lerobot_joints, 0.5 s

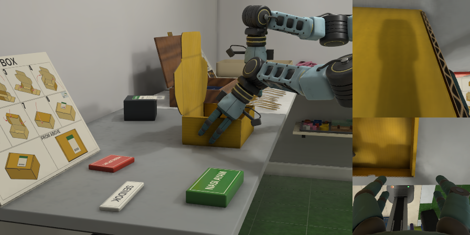R joints 81 17 -72 67 -108 103 -46, 568 -106 936, 1 -7 -100, 4 -100 7, 98, tips 19 -57 131, 19 57 131, -19 57 131, -19 -57 131. L joints 59 18 -67 72 -154 71 143, 666 109 832, 61 8 -79, -4 100 8, 13, tips 19 17 129, 19 -12 126, -19 -12 128, -19 18 130. Torso joints 658. Base. Camera 372 1392 1139, 28 -94 -19, -96 -29 -1
{"right_j1.pos": 80.6, "right_j2.pos": 17.3, "right_j3.pos": -72.0, "right_j4.pos": 66.9, "right_j5.pos": -107.6, "right_j6.pos": 102.7, "right_j7.pos": -45.9, "right_grip.pos": 88, "right_thumb_x.pos": 18.6, "right_thumb_y.pos": -57.1, "right_thumb_z.pos": 131.2, "right_index_x.pos": 18.6, "right_index_y.pos": 57.1, "right_index_z.pos": 131.2, "right_middle_x.pos": -18.6, "right_middle_y.pos": 57.4, "right_middle_z.pos": 131.1, "right_ring_x.pos": -18.6, "right_ring_y.pos": -57.2, "right_ring_z.pos": 131.1, "left_j1.pos": 58.6, "left_j2.pos": 18.3, "left_j3.pos": -66.9, "left_j4.pos": 72.1, "left_j5.pos": -154.2, "left_j6.pos": 70.6, "left_j7.pos": 143.1, "left_grip.pos": 12, "left_thumb_x.pos": 18.5, "left_thumb_y.pos": 17.2, "left_thumb_z.pos": 128.7, "left_index_x.pos": 18.6, "left_index_y.pos": -12.4, "left_index_z.pos": 125.8, "left_middle_x.pos": -18.6, "left_middle_y.pos": -11.7, "left_middle_z.pos": 127.8, "left_ring_x.pos": -18.6, "left_ring_y.pos": 18.2, "left_ring_z.pos": 130.2, "t1.pos": 657.9, "forward.pos": 0.0, "left.pos": 0.0, "turn_left.pos": 0.0}

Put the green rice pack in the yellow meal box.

{"right_j1.pos": 80.6, "right_j2.pos": 17.4, "right_j3.pos": -72.0, "right_j4.pos": 67.1, "right_j5.pos": -107.6, "right_j6.pos": 102.8, "right_j7.pos": -45.7, "right_grip.pos": 88, "right_thumb_x.pos": 18.6, "right_thumb_y.pos": -57.5, "right_thumb_z.pos": 131.1, "right_index_x.pos": 18.6, "right_index_y.pos": 56.9, "right_index_z.pos": 131.3, "right_middle_x.pos": -18.6, "right_middle_y.pos": 56.9, "right_middle_z.pos": 131.4, "right_ring_x.pos": -18.6, "right_ring_y.pos": -57.8, "right_ring_z.pos": 131.3, "left_j1.pos": 64.0, "left_j2.pos": 16.9, "left_j3.pos": -61.1, "left_j4.pos": 67.9, "left_j5.pos": -141.2, "left_j6.pos": 77.1, "left_j7.pos": 134.6, "left_grip.pos": 43, "left_thumb_x.pos": 18.5, "left_thumb_y.pos": 32.7, "left_thumb_z.pos": 131.6, "left_index_x.pos": 18.6, "left_index_y.pos": -30.8, "left_index_z.pos": 130.3, "left_middle_x.pos": -18.6, "left_middle_y.pos": -32.6, "left_middle_z.pos": 130.7, "left_ring_x.pos": -18.6, "left_ring_y.pos": 32.2, "left_ring_z.pos": 131.2, "t1.pos": 658.4, "forward.pos": 0.1, "left.pos": 0.0, "turn_left.pos": 0.0}
